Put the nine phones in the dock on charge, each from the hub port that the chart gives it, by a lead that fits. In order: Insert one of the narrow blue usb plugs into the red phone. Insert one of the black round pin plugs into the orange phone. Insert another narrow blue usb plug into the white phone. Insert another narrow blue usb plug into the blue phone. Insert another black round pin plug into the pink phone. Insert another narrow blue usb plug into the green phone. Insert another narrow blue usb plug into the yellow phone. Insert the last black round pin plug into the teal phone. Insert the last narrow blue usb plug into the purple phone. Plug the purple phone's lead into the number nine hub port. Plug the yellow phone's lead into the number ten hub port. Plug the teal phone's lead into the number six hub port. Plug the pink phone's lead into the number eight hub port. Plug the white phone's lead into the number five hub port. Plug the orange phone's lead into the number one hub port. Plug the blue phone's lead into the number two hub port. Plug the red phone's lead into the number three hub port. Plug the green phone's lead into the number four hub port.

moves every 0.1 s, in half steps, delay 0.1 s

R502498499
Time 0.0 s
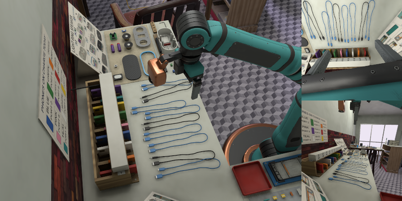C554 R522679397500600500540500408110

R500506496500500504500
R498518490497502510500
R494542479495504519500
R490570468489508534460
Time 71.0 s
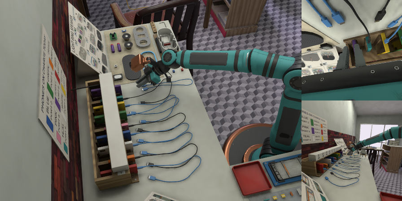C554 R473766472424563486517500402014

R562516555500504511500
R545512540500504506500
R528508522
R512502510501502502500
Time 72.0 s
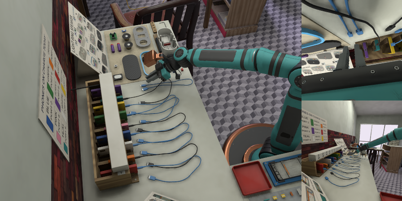C554 R483770482420558489514500401014

R501520497
R499534498
R499542498
R499538498
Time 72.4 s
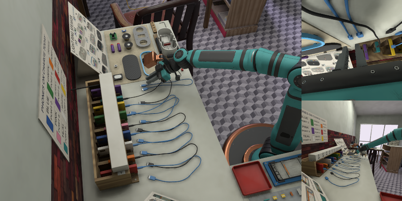C554 R483773482420559489514500401017

R497530499
R490516497
R485506495
R483500496
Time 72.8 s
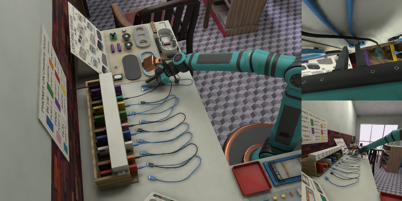C554 R482778482420559489514500401017

R483500496
hold
hold
R497500499500500500482
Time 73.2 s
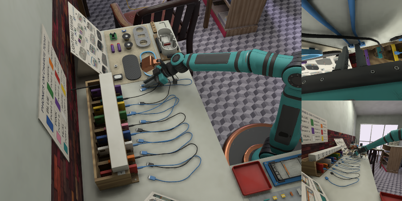C554 R480778481420558488514500401017

hold
hold
hold
hold
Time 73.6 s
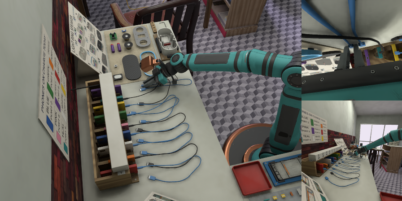C554 R480779481420558488514500401011

hold
R499494498499500498500
R499486496495500498500
R493476494483498496500
R487466488470496494500
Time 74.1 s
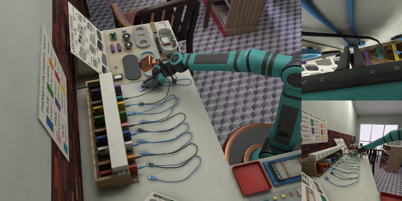C554 R479778481420559487514498401011

R478462483451494491500
R467460476436494488500
R463462471421492485500
R459464471414492484500
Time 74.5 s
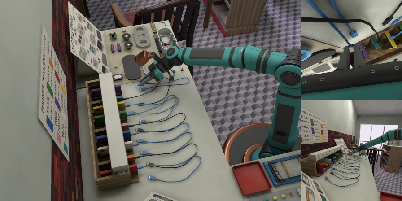C554 R475772478424557469516470406011

R461468470414494482500
R461474472415498479500
R463482476416504472500
R464492479419506467500
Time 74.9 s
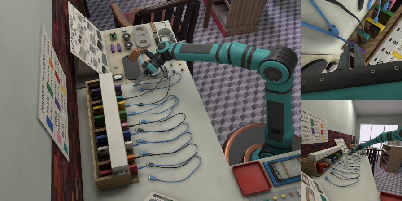C554 R468768473431544442511428431011

R465496481421508462500
R468500482425510462500
R468500484436508467500
R471502485447508473500
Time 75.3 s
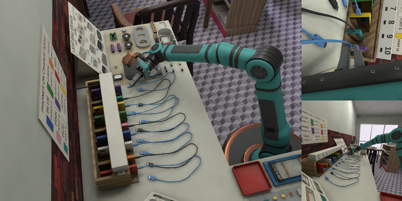C554 R462768471436530429490405469011

R479500489465504481500
R484498493479502489500
hold
hold
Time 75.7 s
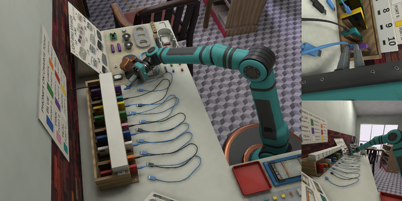C554 R458768469437522425479403489011

hold
hold
hold
hold
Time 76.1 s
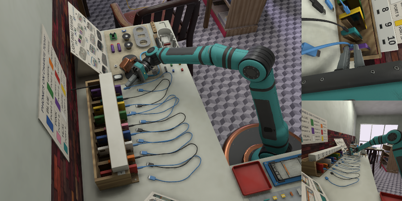C554 R458768469437521425479403490011

hold
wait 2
R499496498
R497496497501502502500
R492494497
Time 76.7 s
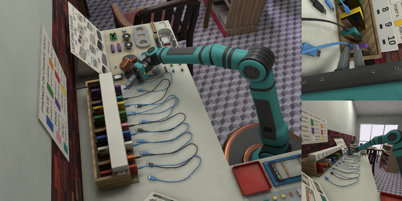C554 R457768469437521425479403490011

R490494495
R488494496
R485496495501500502500
R488496496499500503500
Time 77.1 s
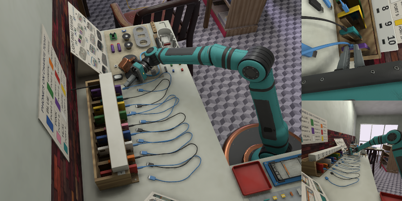C554 R456768468436521426480403490011

R488494496498502505500
R485490495495502508500
R484486493494504513500
R485484495492504514500
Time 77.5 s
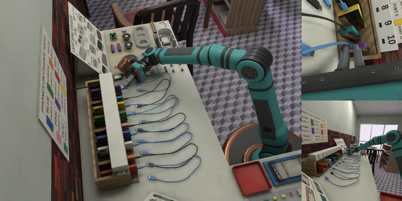C554 R455768468437520425481402491011

R484486493492504514500
hold
R486492492
hold
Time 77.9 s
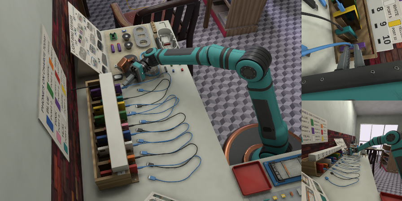C554 R454766469436513424487401494011

hold
hold
hold
R497498497500502500500
R502498499500500500534
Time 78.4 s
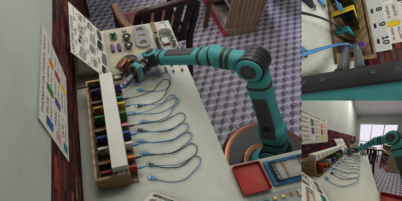C554 R454766468436512424488401495011

hold
hold
R506492500
hold
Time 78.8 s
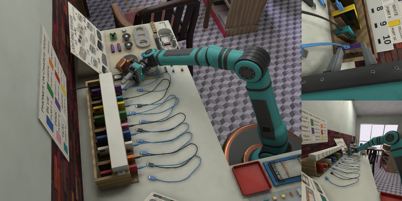C554 R453766468436512424488401495045

R506494504
R506494510503502501500
R512492519510502505500
R518490525522502507500
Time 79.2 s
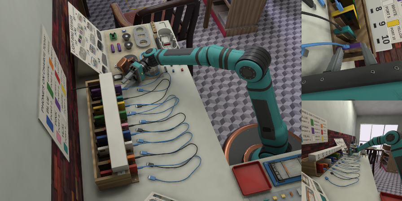C554 R454766469435512425488401495045

R529488525541502512500
R537488524560504516500
R543486518576502520500
R547486516585502521500
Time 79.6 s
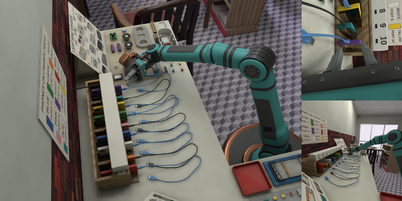C554 R457765473433522429493403476045

R549488511591502521500
R552488506594500517500
R554488494596500510500
R556488485598498505460
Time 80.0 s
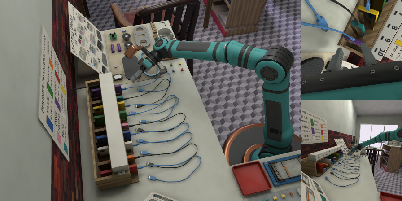C554 R465763475428545447504426432045

R558492478597498501460
R555496475592498499465
R545514478577500498500
R531534481559500499500
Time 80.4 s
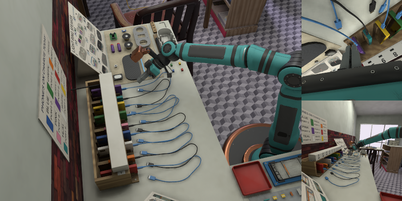C554 R474762473428565477506473404000

R515556490538500498500
R504568494
R497560499508500499500
R495546504
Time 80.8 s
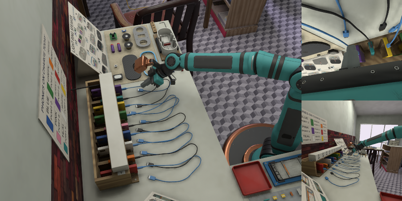C554 R477770470428569495507499400000

R497524508
R496512512500502500526
R497502510
R498498507
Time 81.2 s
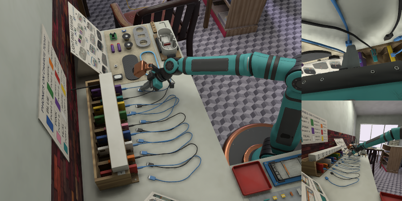C554 R476776472428569496506501400000

R500498504
hold
hold
R502496499
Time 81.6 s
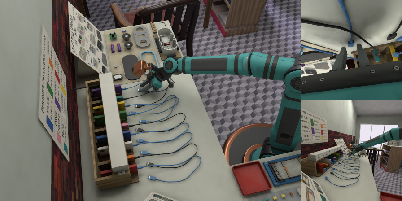C554 R475777473428569496506500400026

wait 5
R501498497
R501502497
R499508496
R499510498
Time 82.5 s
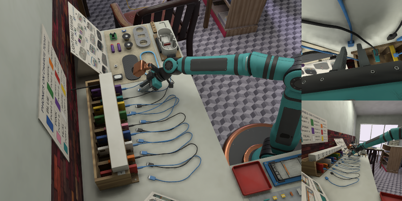C554 R475777473428569496506500400026

R499510498
hold
hold
hold
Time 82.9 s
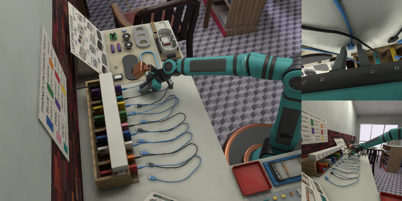C554 R475779472428569496506500400026

R502496499500500500474
hold
hold
hold
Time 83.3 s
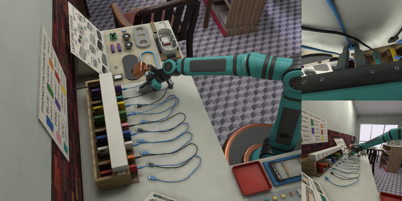C554 R475779472428569496506500400015

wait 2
R504490499
R504480499
R506458493
R503436486500498500500
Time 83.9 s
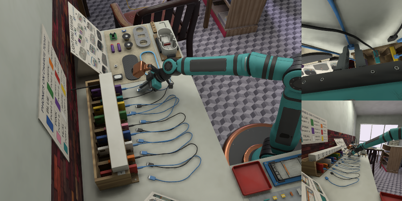C554 R475778472428569496506500400015

R493412471498492501500
R480398458498488501500
R460396447500482500500
R444402438500480500500
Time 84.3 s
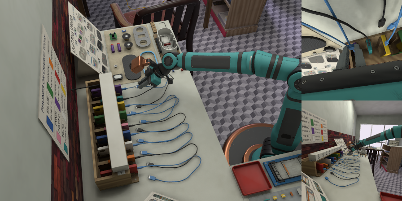C554 R473764468428569493510500400015

R428412435500480500500
R422426438498482501500
R426444447
R435462459
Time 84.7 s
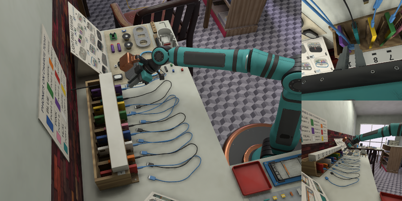C554 R461750458430570485521500402015

R454478475
R471488485
hold
hold
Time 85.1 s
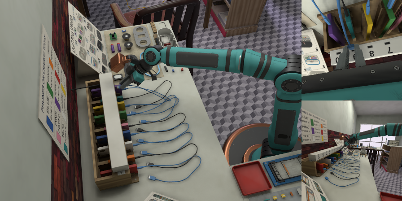C554 R453747453430570484522499402015

hold
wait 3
R499496498
R497494497
R492494497503498501500
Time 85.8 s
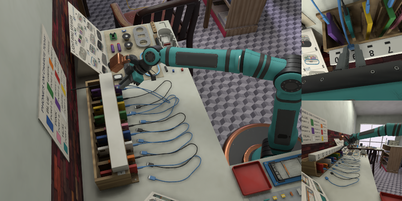C554 R453747453430569484522499402015

R488496496
R485496495
R483498496
R483496494
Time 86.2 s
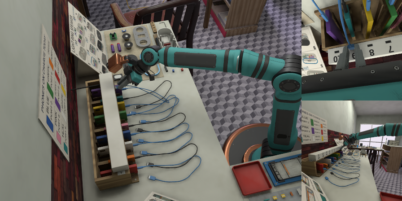C554 R451747452430569484523501403015

R481498495
R481498495
R481498495
hold
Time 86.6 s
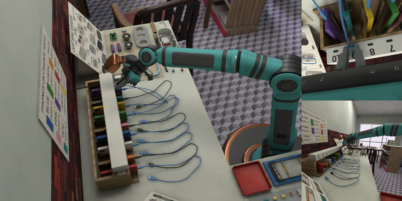C554 R449747452431570484523501403015

hold
R495496498501500502500
R502496499501500502510
R503496501501500502509
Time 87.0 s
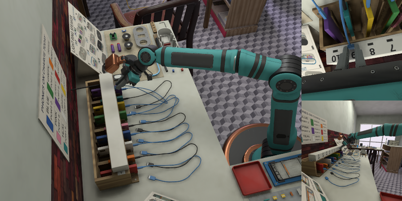C554 R449747452431571484523500403015

hold
R506494500
hold
R510488498
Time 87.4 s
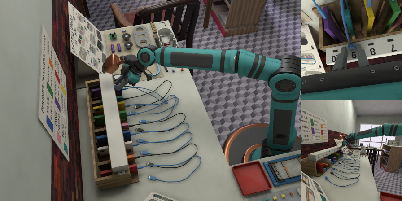C554 R448747452431571484523501403024

R515482499
R536474493499502503500
R557472482499504503500
R584484463499508503500
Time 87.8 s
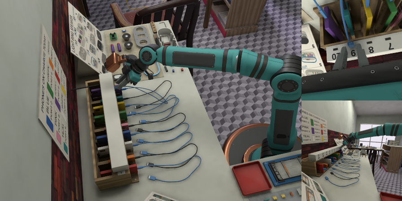C554 R451745452431570484523501403024

R600506447501512502500
R598542437500514500500
R583572436500512500476
R555600447500508500500
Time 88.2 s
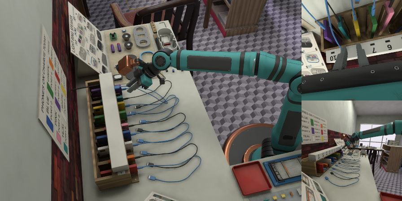C554 R463744446429569487518500402024

R530616461
R512618474
R501610485
R496586491
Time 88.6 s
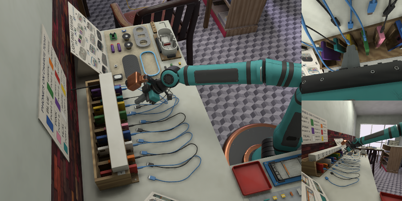C554 R472763438428569491514501401000

R495562493
R495534498
R495518498500500500526
hold
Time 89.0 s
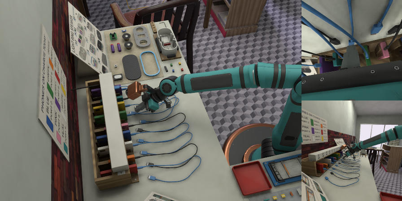C554 R470775436429569490514501401000

hold
hold
R502496499
hold
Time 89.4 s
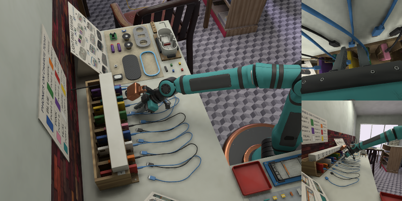C554 R470776436429569490514500401026

hold
R497498499
R492500497
R488506496
R485510495500502500500
R488510496
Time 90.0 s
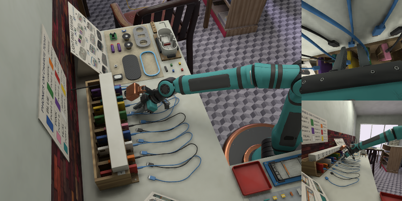C554 R469777436429569490514500401026

R492508497
R497504499500500500500
hold
hold
